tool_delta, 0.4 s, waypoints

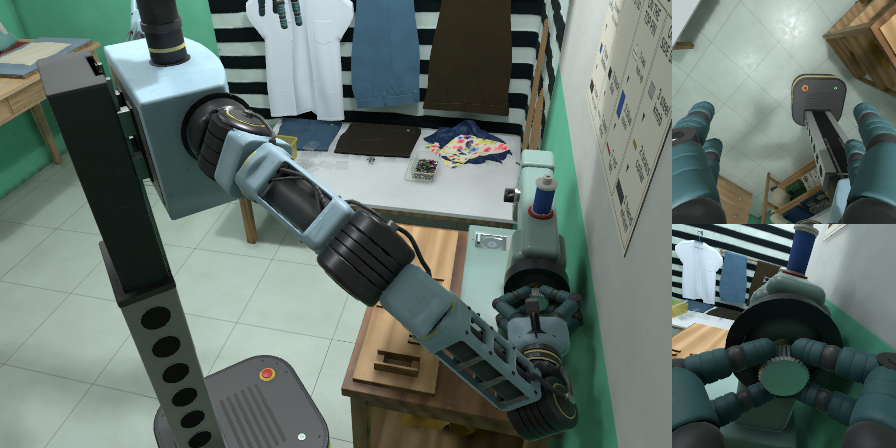R 289 614 623, 26 0 97, 93 -26 -25, 10, tips 19 -13 108, 19 13 108, -19 13 108, -19 -13 108. L -153 344 1308, 0 100 0, 48 0 -88, 112, tips 19 66 131, 19 -66 131, -19 -66 131, -19 66 131. Base. Camera 819, -3 59 80, 100 5 0

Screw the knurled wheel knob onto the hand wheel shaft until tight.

R501500498500500578490t500503498i500495496m500495496r500505496 L499500500500500500500 B500500500
